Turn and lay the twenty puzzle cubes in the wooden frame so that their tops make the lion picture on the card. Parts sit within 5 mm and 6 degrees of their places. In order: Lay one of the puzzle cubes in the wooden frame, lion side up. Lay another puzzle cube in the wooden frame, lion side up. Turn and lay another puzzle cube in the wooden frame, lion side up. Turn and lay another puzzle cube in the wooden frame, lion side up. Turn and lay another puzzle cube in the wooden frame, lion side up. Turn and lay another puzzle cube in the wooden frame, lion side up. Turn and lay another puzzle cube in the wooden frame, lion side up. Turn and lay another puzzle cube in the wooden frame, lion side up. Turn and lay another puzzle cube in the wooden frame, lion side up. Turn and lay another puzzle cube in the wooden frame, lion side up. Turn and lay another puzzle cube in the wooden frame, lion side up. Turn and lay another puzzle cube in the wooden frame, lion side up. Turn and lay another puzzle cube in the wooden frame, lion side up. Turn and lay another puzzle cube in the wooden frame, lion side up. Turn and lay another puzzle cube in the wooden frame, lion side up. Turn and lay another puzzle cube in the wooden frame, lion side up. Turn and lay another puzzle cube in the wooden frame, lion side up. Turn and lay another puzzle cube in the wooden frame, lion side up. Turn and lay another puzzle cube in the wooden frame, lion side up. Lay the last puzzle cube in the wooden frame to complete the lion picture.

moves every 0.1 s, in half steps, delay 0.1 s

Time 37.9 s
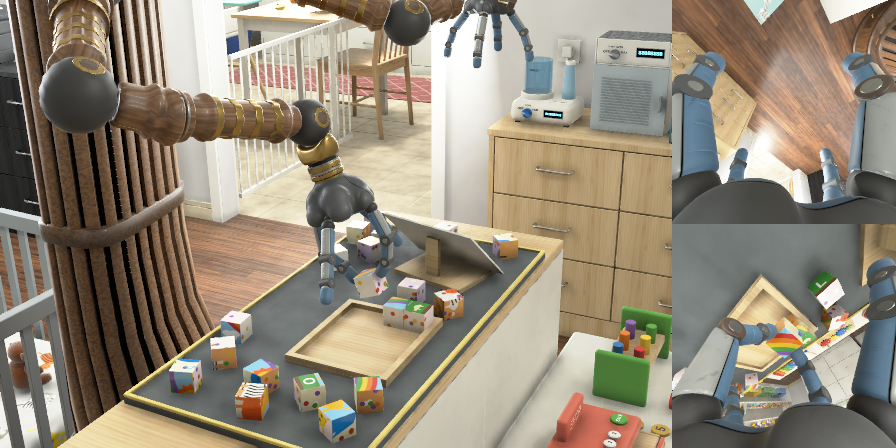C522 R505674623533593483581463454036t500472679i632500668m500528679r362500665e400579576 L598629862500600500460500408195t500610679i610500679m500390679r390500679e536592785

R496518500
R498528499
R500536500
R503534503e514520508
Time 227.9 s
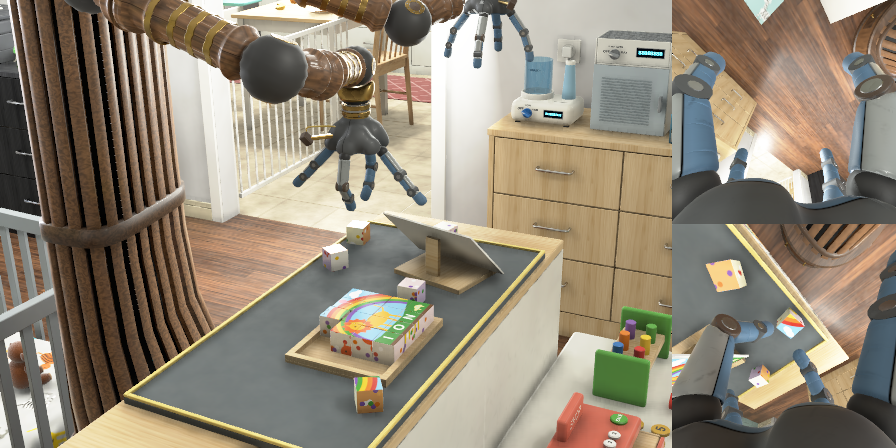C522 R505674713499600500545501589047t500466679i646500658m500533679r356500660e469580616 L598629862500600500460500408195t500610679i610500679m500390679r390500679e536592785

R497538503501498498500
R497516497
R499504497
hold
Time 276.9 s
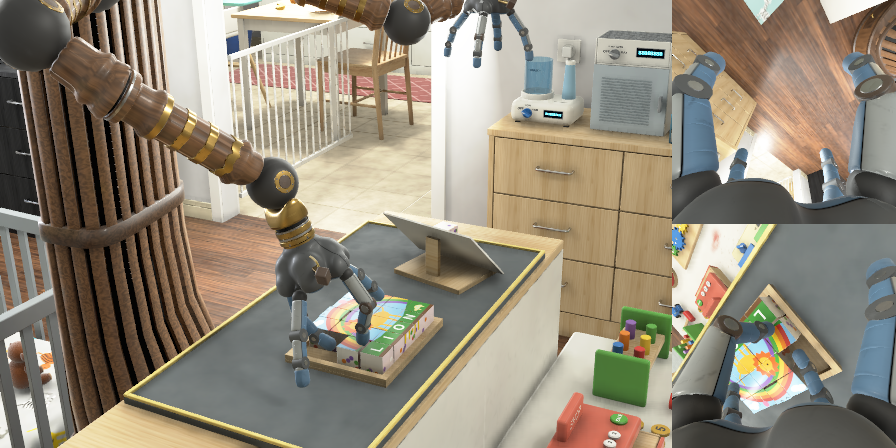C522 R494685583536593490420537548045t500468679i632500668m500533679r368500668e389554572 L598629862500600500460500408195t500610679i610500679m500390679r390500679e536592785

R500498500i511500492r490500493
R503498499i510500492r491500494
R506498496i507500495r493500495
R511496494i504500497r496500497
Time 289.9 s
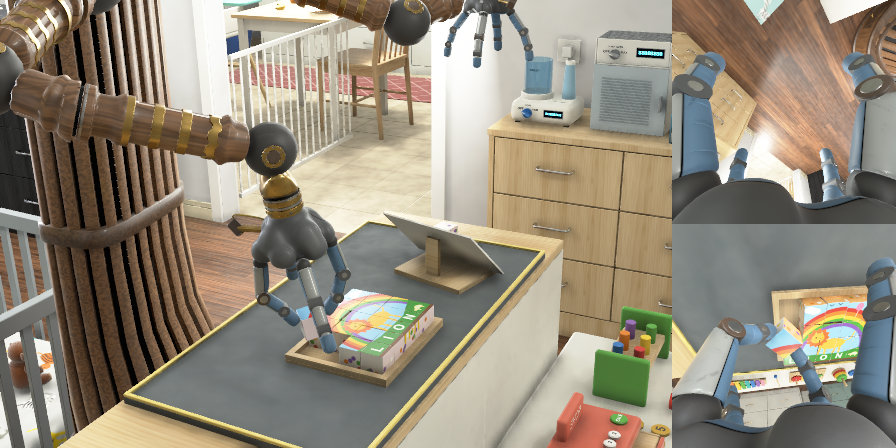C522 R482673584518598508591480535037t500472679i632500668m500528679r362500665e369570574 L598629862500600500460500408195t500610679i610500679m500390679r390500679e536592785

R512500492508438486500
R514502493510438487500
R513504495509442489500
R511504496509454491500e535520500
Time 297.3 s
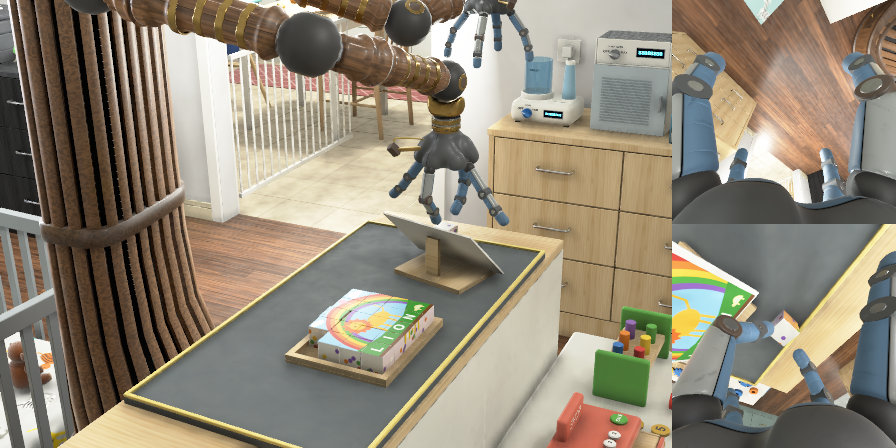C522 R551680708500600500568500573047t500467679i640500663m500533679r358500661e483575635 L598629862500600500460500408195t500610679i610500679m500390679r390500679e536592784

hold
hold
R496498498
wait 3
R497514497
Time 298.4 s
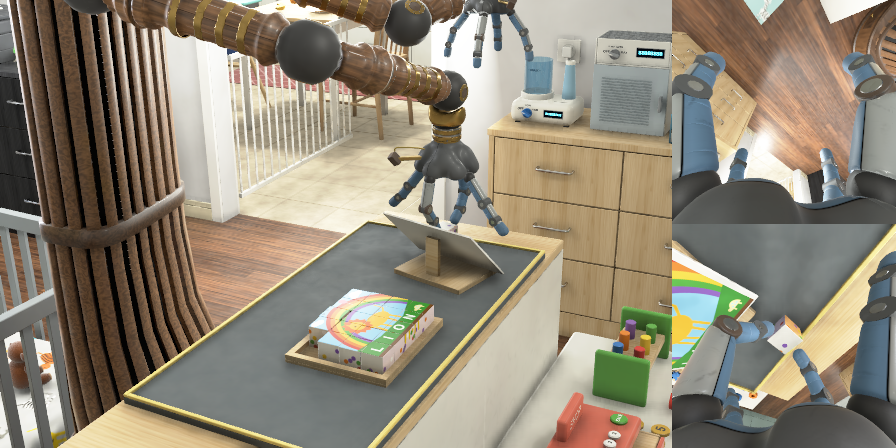C522 R551687707499600500568501573046t500468679i640500663m500533679r358500661e482579637 L598629862500600500460500408195t500610679i610500679m500390679r390500679e536592784

R498506499t500502499i506500495m500497499
Rt500504498i503500497m500494497r498500498
Ri500500499r501500500
Rt500505499i497500503m499494499r501500501
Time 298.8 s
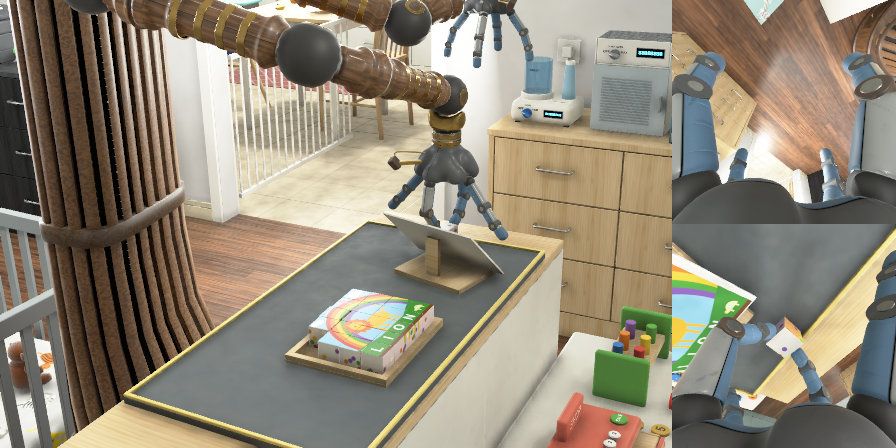C522 R551688707499600500568501573037t500472678i642500661m501528678r361500664e482579638 L598629862500600500460500408195t500610679i610500679m500390679r390500679e536592784

Rt500505499i492500506
R496496498r499500499
R496490498m500494498
R497484497500504500500i496500503e502492501
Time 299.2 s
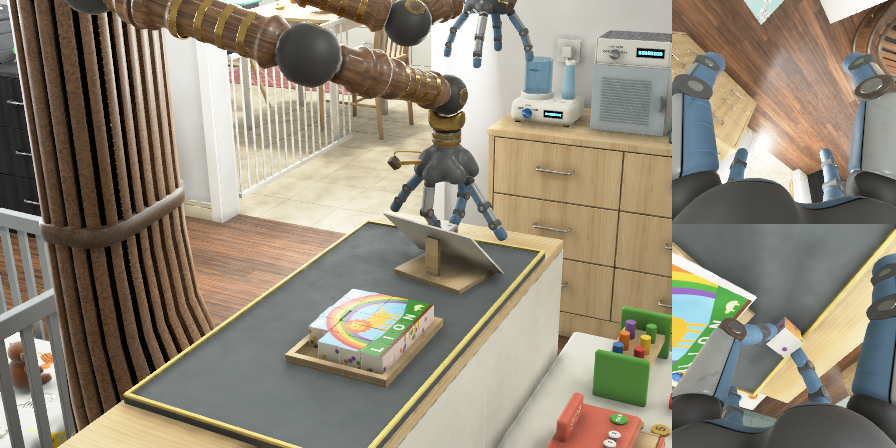C522 R551687707500600500568501573036t500473679i635500666m500529680r362500665e482579637 L598629862500600500460500408195t500610679i610500679m500390679r390500679e536592784

R494488493500528500500r502500501e499494497
R490498489500552500500r503500502e494506493
R487504485500562500500r504500503e490514489
R487504485500560500500r504500503e490512489
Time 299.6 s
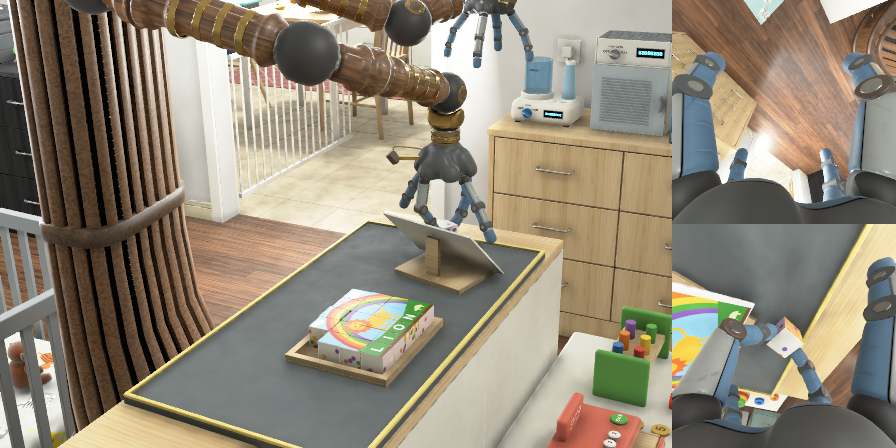C522 R550686705500600500588500547036t500473679i632500668m500529680r365500666e481579635 L598629862500600500460500408195t500610679i610500679m500390679r390500679e536593784

R492504490500536500500
R497504497500512500500t500503499m500495498r501500501
R497502501t500501499m500498499r499500499
Rt500499500m500501500r498500499
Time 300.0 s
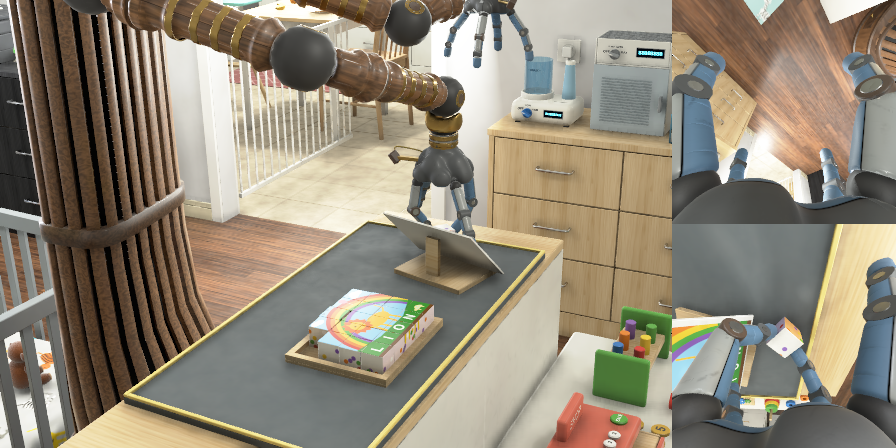C522 R549688704499600500595501532037t500473679i632500668m500529680r367500668e480580634 L598629862500600500460500408195t500610679i610500679m500390679r390500679e536592784

Rt500499500m500502500
Rt500498500m500502500
Rt500498500m500503500
Rt500495500i502500498m500505500r497500498
Rt500496500i508500494m500503500r495500496
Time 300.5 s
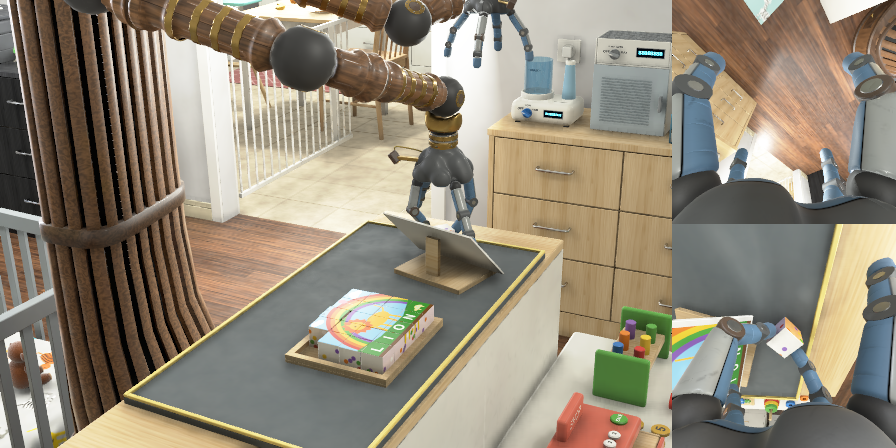C522 R549688704499600500595501532042t500470679i632500668m500531680r365500667e480580634 L598629862500600500460500408195t500610679i610500679m500390679r390500679e536592784

Ri511500492m500502499r495500496
Ri510500492m500500499r495500496
Ri506500495r495500496
Ri502500498r495500496
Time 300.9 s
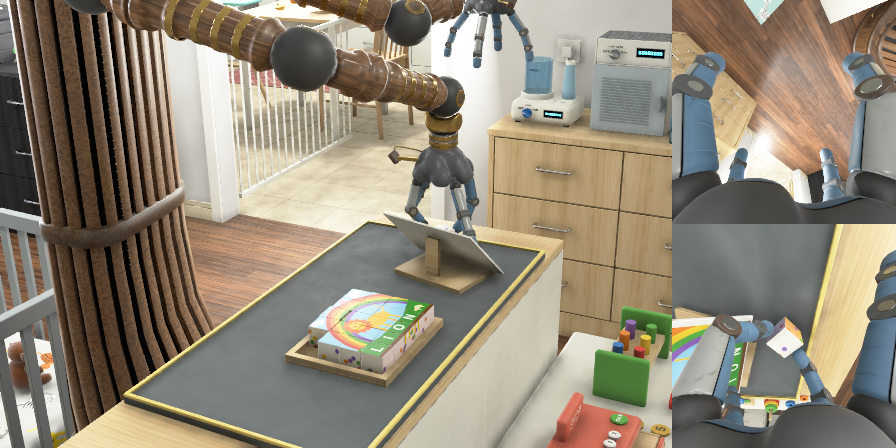C522 R549688704499600500595501532048t500466679i643500660m500534679r361500664e480580634 L598629862500600500460500408195t500610679i610500679m500390679r390500679e536592784

Ri505500496r495500495
Rr496500496
Rr496500496
R498494499i501500499r497500497
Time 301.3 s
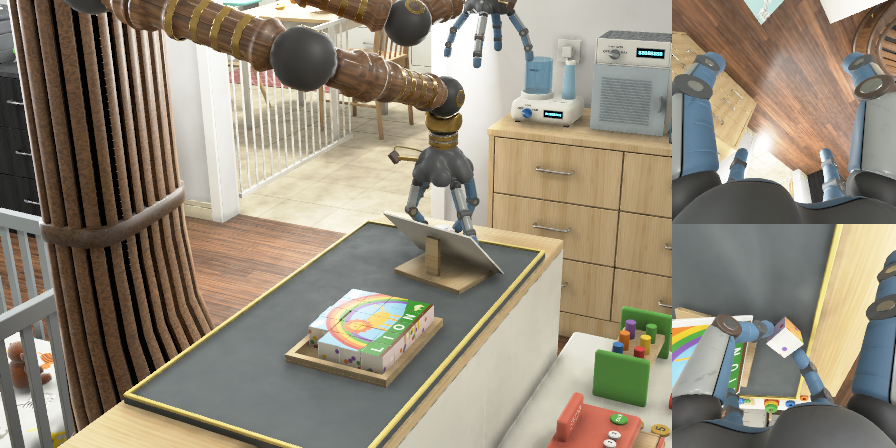C522 R549688704499600500595501532048t500466679i645500658m500534679r359500662e480580634 L598629862500600500460500408195t500610679i610500679m500390679r390500679e536592784

R498476499r497500497
R496454498501502498500
R496438498500514500500r497500497e502470490
R498432499500530500500r497500497e505468494
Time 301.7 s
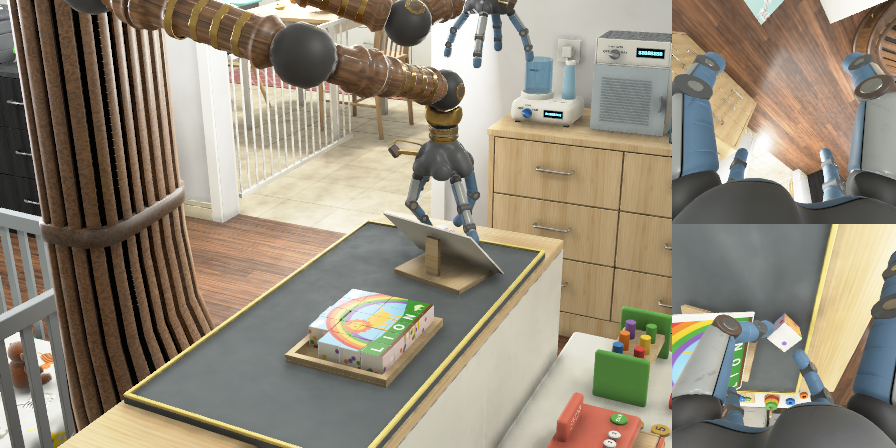C522 R549683704500600500595500531048t500466679i646500658m500534679r360500663e480578632 L598629862500600500460500408195t500610679i610500679m500390679r390500679e536592784

R500426500500554500500r497500497e503468493
R500426500502574501500e504472495
R502436501502584501500r495500496
R501456503502586501500
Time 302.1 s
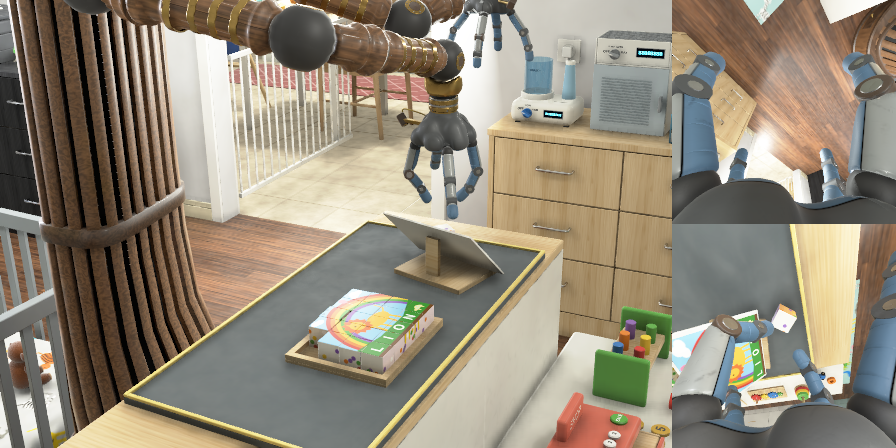C522 R550665704501600501599500485048t500466679i646500658m500534679r363500665e480569628 L598629862500600500460500408195t500610679i610500679m500390679r390500679e536592784

R500492500499588502500e504510511
R500530500499588502500r495500496e503526517
R502564501500586500500r496500496e503548523
R502580501501580498500e498560523
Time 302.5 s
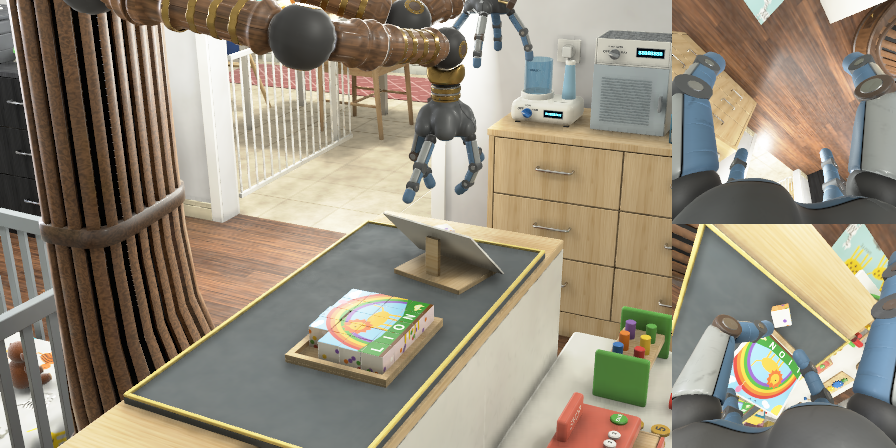C522 R550665704500600500573500432048t500466679i646500658m500534679r358500661e480571629 L598629862500600500460500408195t500610679i610500679m500390679r390500679e536592784

R500570500501560498500e497550521
R498550499501540498500
R498524499499520497500r499500499
hold
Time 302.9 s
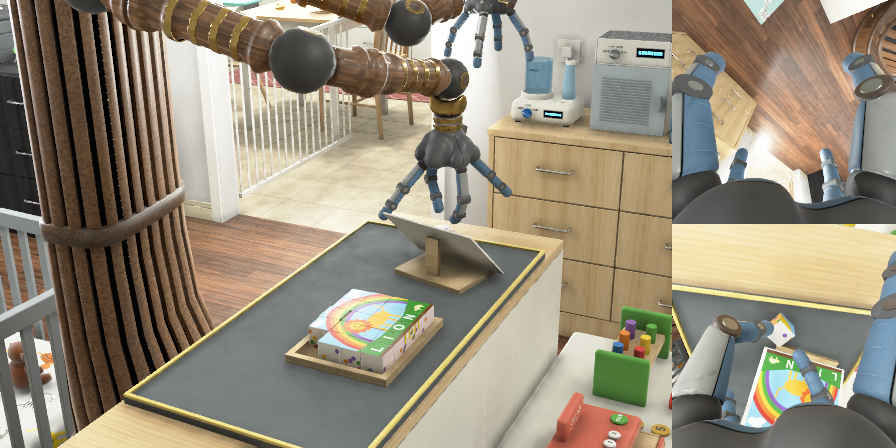C522 R551681705500600500532501405048t500466679i646500658m500534679r355500658e479582633 L598629862500600500460500408195t500610679i610500679m500390679r390500679e536592784

hold
R496498500
hold
hold
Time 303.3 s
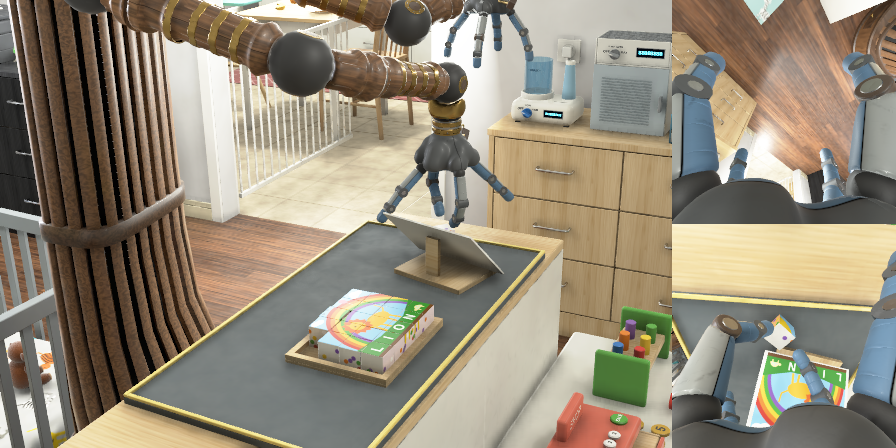C522 R551681705501600500532500405048t500466679i646500658m500534679r354500657e479582633 L598629862500600500460500408195t500610679i610500679m500390679r390500679e536592784

hold
hold
R499514497502502501500
R501530498
R498534499499502502500
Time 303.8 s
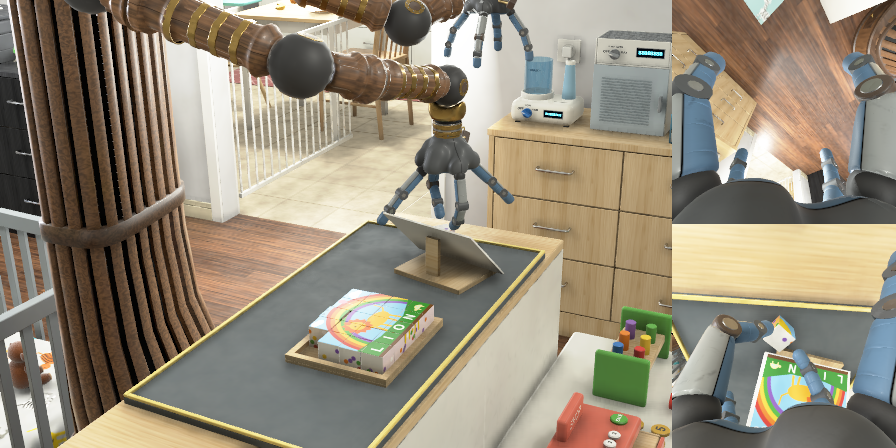C522 R551684705500600501531501405048t500466679i646500658m500534679r354500657e479584634 L598629862500600500460500408195t500610679i610500679m500390679r390500679e536592784

R496526498t500504500m500497500
R496512498t500509500m500492500
R498504499501500498500t500505499m500497499
Rt500504498i497500503m500494498r504500504
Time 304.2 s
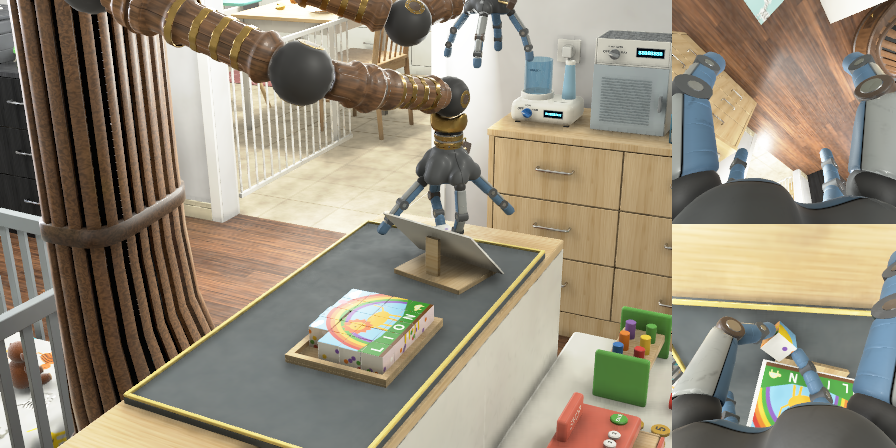C522 R551688705499600500530500405038t500472679i646500658m500530679r354500657e479586635 L598629862500600500460500408195t500610679i610500679m500390679r390500679e536592784

Rt500503498i495500505m500495498r506500505
R496498498i494500505r508500506
Ri495500504r507500506
R496494498r507500505
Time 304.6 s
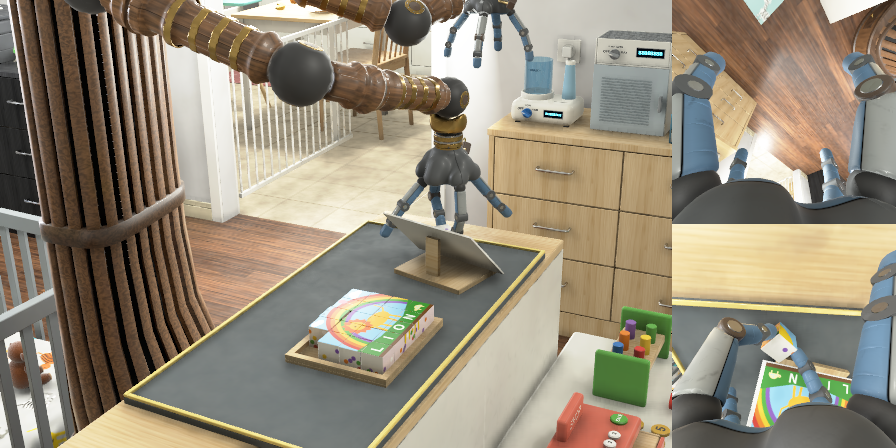C522 R551688705500600500530501405037t500472679i639500664m500529679r361500663e479587635 L598629862500600500460500408195t500610679i610500679m500390679r390500679e536592784

R498476499i501500499r506500505e508484501
R498454499r502500502e507472494
R498428499r502500501e507464490
R493412497r500500499e508458488
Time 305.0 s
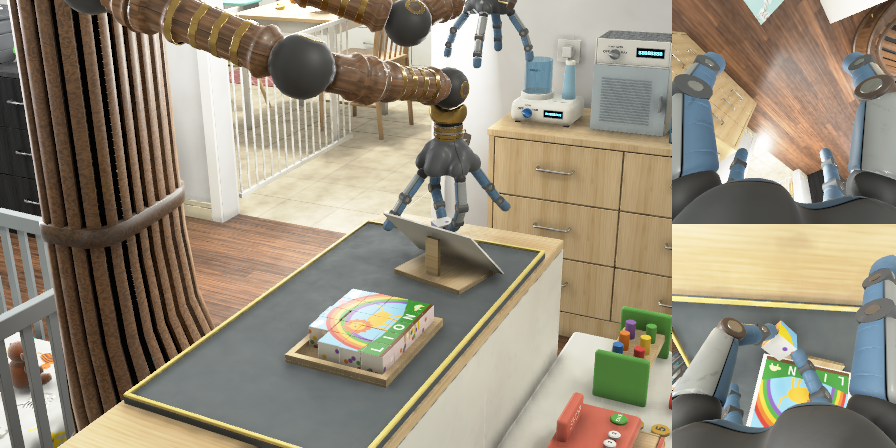C522 R551679704500600500530500405037t500472679i635500667m500529679r366500667e479581633 L598629862500600500460500408195t500610679i610500679m500390679r390500679e536592784

R485404484500492500500r499500499e499452473
R471404467499480502500m500495498r501500500e488450458
R450404440499464502500e472446435
R433408419501452503500e453446415
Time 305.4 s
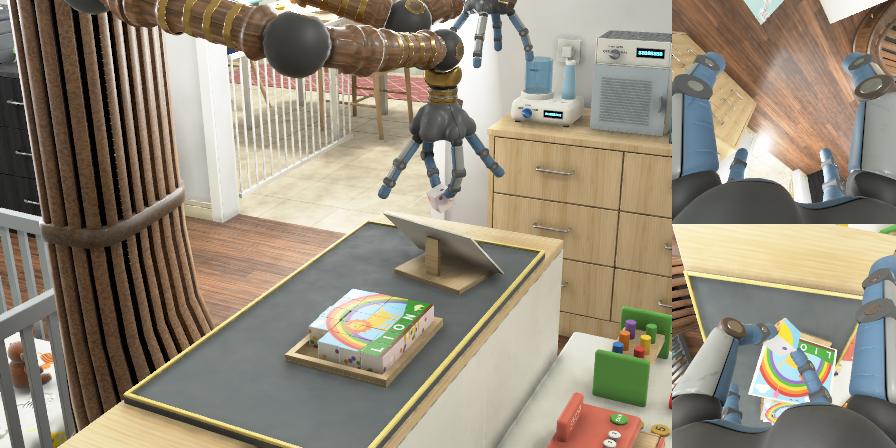C522 R546658698501600500545500410036t500472679i635500667m500528679r368500668e475569621 L598629862500600500460500408195t500610679i610500679m500390679r390500679e536592784

R424424406501446503500e441452412
R421444403498444504500e431462414
R421468403498444504500e426474421
R422490406498444504500e425480429
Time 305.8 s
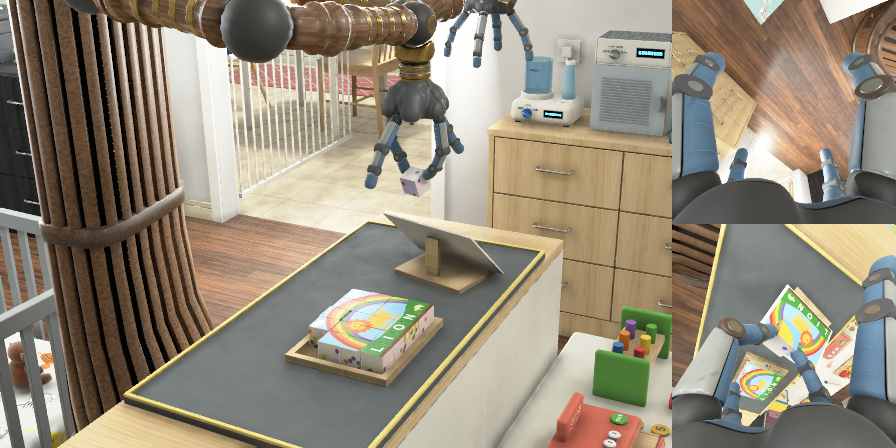C522 R529646677501600500577499436036t500472679i635500667m500528679r369500668e459560601 L598629862500600500460500408195t500610679i610500679m500390679r390500679e536592785

R422500406498444504500e418486433
R420500405498444504500e414486437
R421500403499444502500e408484441
R421504403499442502500e404484446
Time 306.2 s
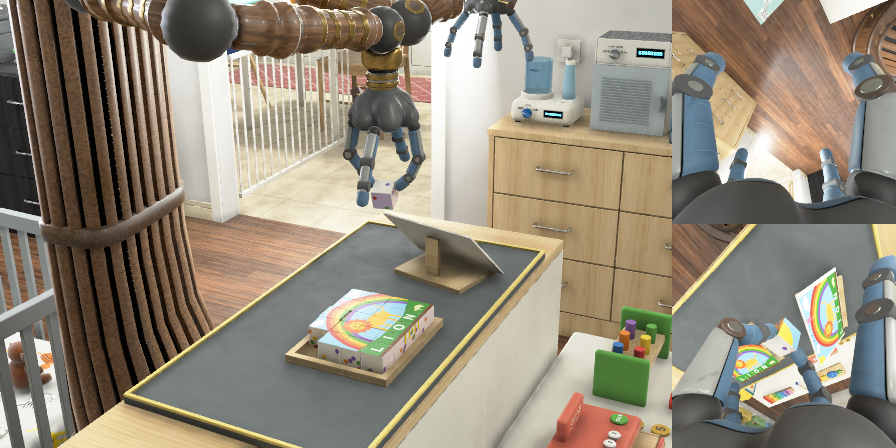C522 R512646657501600499597499475036t500472679i635500667m500528679r369500668e438556585 L598629862500600500460500408195t500610679i610500679m500390679r390500679e536592785

R421516403499442502500e400486450
R420530405499444502500e400496459
R420550405499446502500e401504466
R422566406499446502500
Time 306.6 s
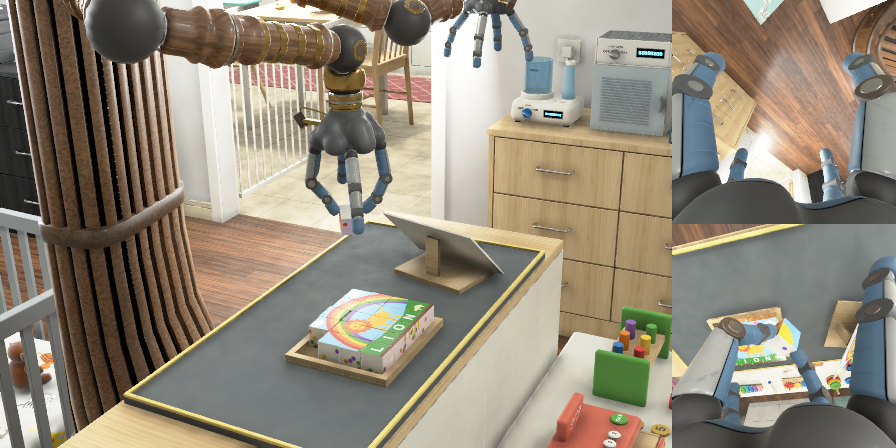C522 R497650639501600499599499513036t500472679i635500667m500528679r369500668e420554577 L598629862500600500460500408195t500610679i610500679m500390679r390500679e536592785

R422572406497444501500
R424570406498444499500e406508484
R421572407498444499500e411502488
R421570407498444499500e422496493
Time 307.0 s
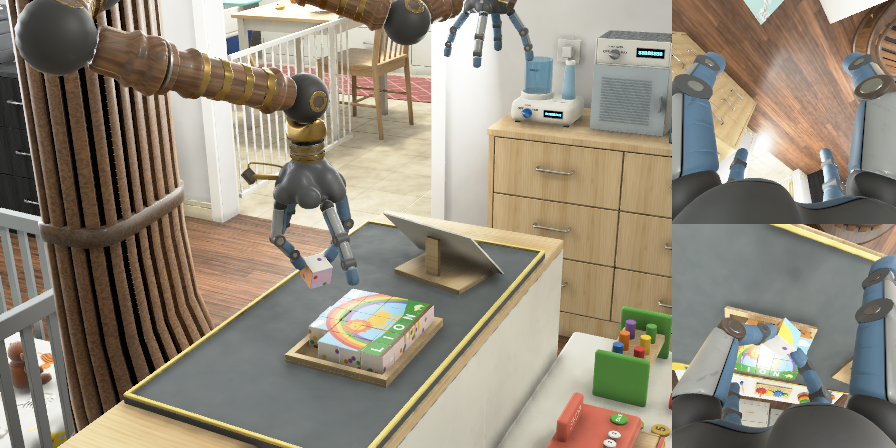C522 R478669615502600498582500558036t500472679i635500667m500528679r369500668e393556572 L598629862500600500460500408195t500610679i610500679m500390679r390500679e536592785

R423570408498446499500e431500497
R429566413498450499500
R444554435498462499500
R466536458500474500500
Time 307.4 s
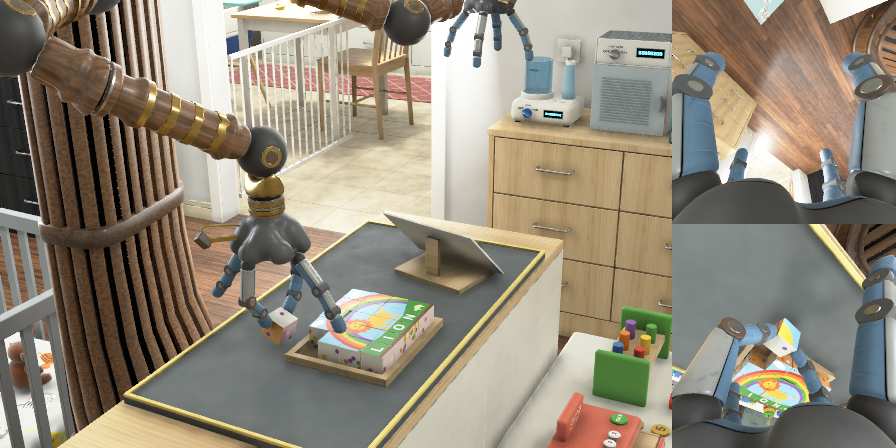C522 R464684597503600499555500583036t500472679i635500667m500528679r369500668e378556572 L597629862500600500460500408195t500610679i610500679m500390679r390500679e537592785

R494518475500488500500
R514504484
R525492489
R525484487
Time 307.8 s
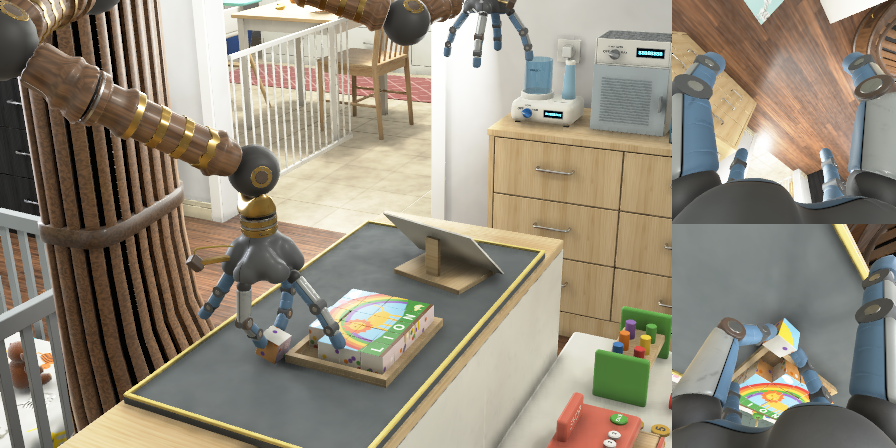C522 R465685592503600499550499586036t500472679i635500667m500528679r369500668e379557572 L598629862500600500460500408195t500610679i610500679m500390679r390500679e536592785

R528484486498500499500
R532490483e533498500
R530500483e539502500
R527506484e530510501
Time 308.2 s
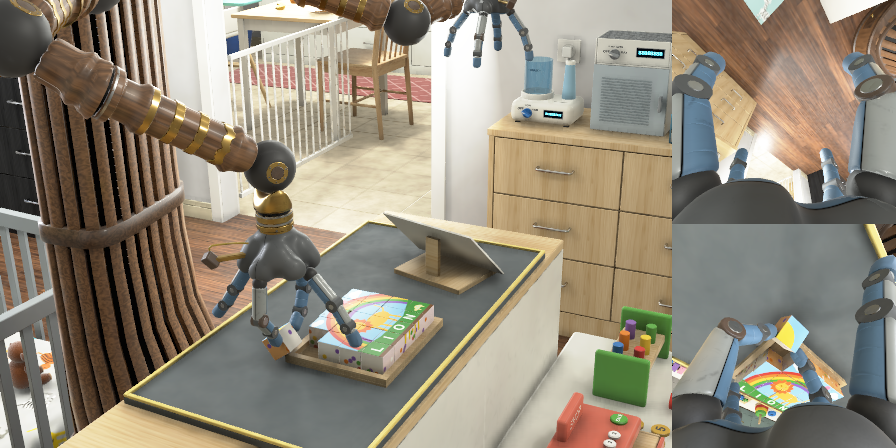C522 R472684589503600499550500586036t500472679i635500667m500528678r369500668e384556571 L598629862500600500460500408195t500610679i610500679m500390679r390500679e536592785

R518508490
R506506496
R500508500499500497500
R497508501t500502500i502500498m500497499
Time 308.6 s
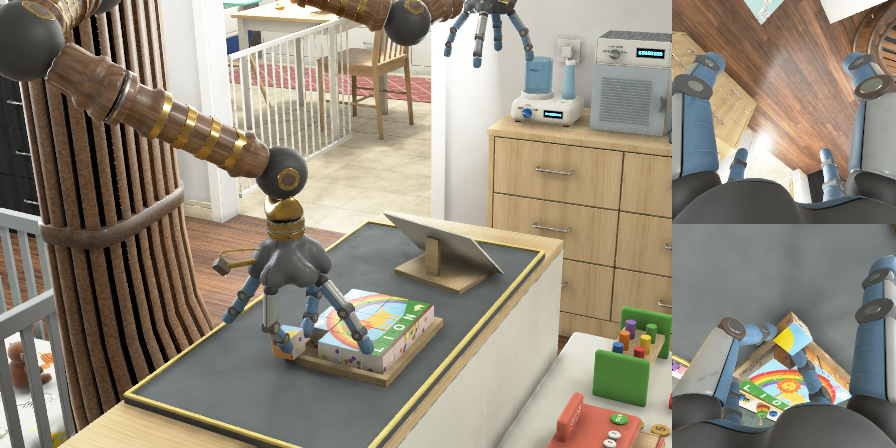C522 R475686587503600498550500586036t500472679i635500667m500528678r369500668e386558572 L598629862500600500460500408195t500610679i610500679m500390679r390500679e537592785

Rt500501500i501500499m500499500
Rt500499500i501500500m500501500
hold
Rt500498500m500502500
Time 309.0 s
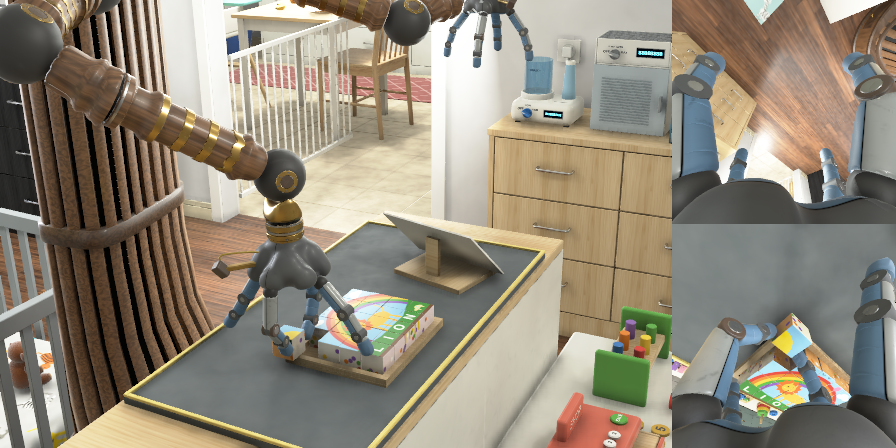C522 R474686587504600498550500586039t500471679i633500668m499529679r369500668e386558572 L598629862500600500460500408195t500610679i610500679m500390679r390500679e537592785

Rt500497500i501500499m500503500
Rt500497500i501500500m500504500
Rm501504500
Rm501504500
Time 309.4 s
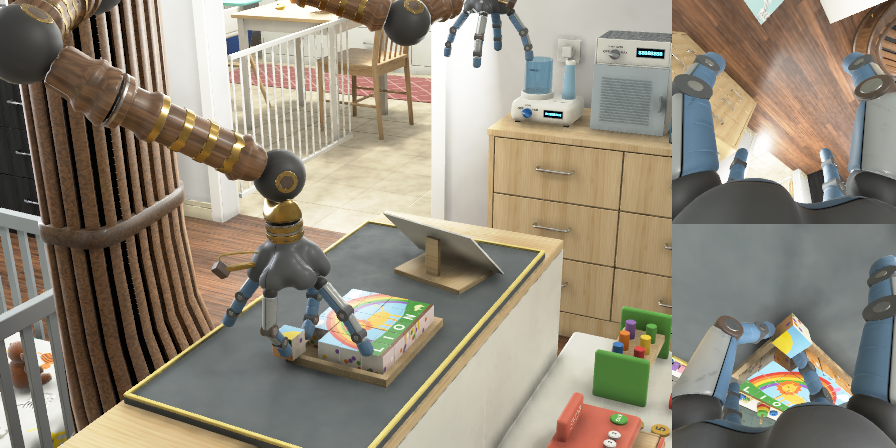C522 R474686587504600498550500586044t500468679i635500667m500531678r369500668e386558572 L598629862500600500460500408195t500610679i610500679m500390679r390500679e537592785

Ri499500501
Rm500504501
R494496504499500502500i500500501
R490492507501500503500
R487488509503500503500i501500499
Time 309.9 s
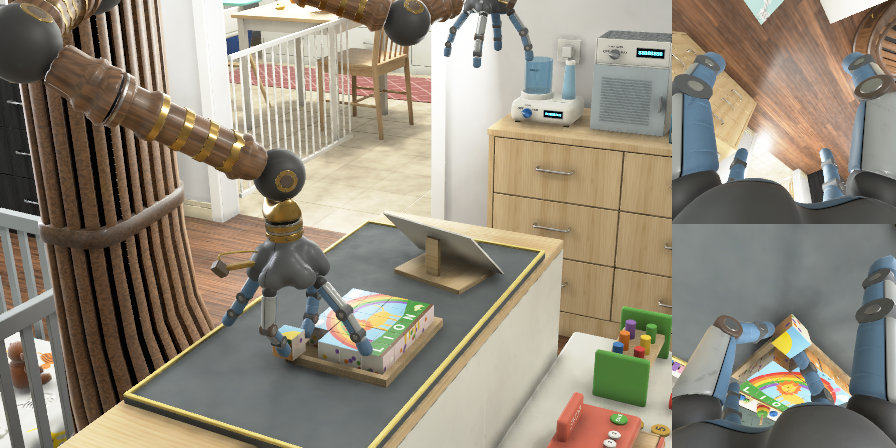C522 R474686588503600499550500586047t500468679i631500669m500534678r369500668e386558572 L598629862500600500460500408195t500610679i610500679m500390679r390500679e537592785

R485488509502500505500t500503500i515500488m500500501r485500489
R490490507t500505500m500492501
Rt500505500m500488500r488500491
R497498501t500505500m500488500
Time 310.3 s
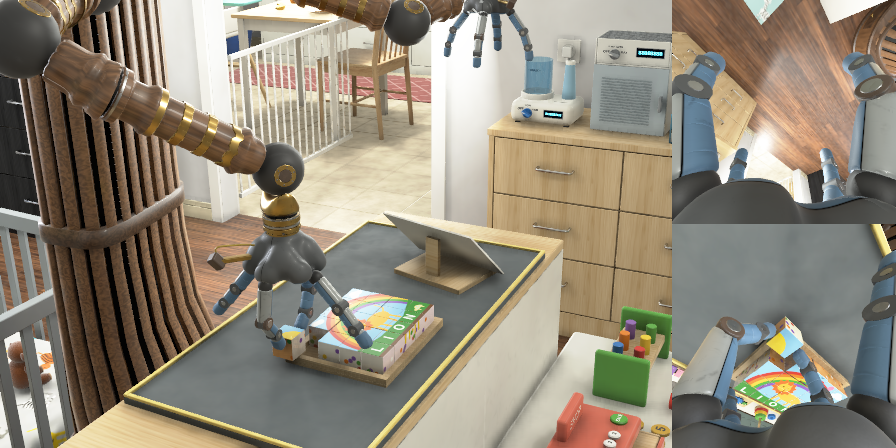C522 R472684589500600499550500586038t500472679i644500659m500530680r355500658e385556571 L598629862500600500460500408195t500610679i610500679m500390679r390500679e537592785

Rt500501500m500497499
Rt500505498i499500501m500495497r502500502
Ri496500504m500495496r505500504
Ri494500505r506500505
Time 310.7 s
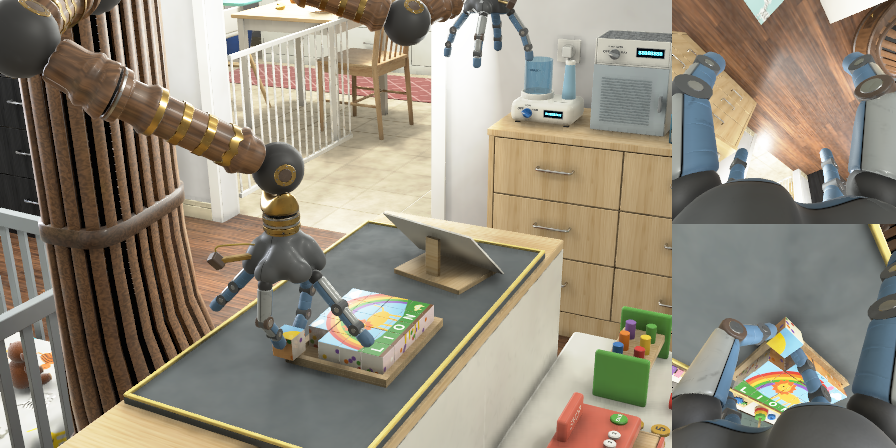C522 R472684589500600500550500586036t500472680i646500658m500528680r354500658e385556571 L598629862500600500460500408195t500610679i610500679m500390679r390500679e537592785

Rt500503498i494500505r505500504
Ri496500503r507500505
R500498504i495500504r507500505
hold
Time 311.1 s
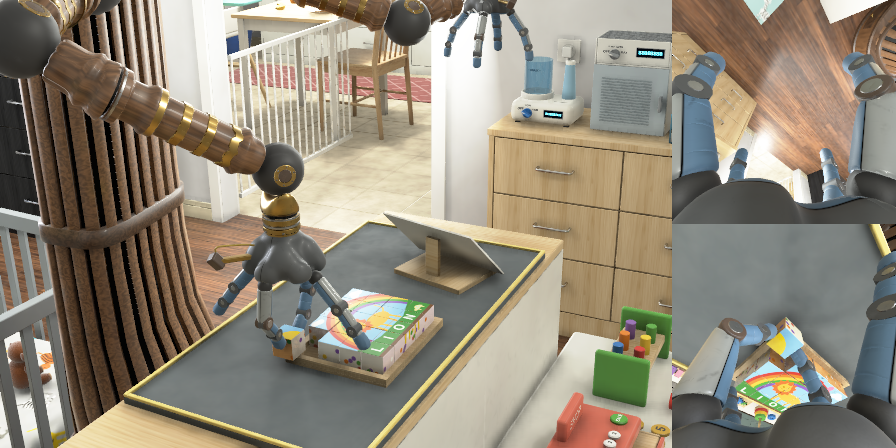C522 R472684589500600500550500586036t500472679i638500664m500528679r364500665e385556571 L598629862500600500460500408195t500610679i610500679m500390679r390500679e537592785

Ri496500503r504500503
hold
hold
R497476501
R497454501502502501500
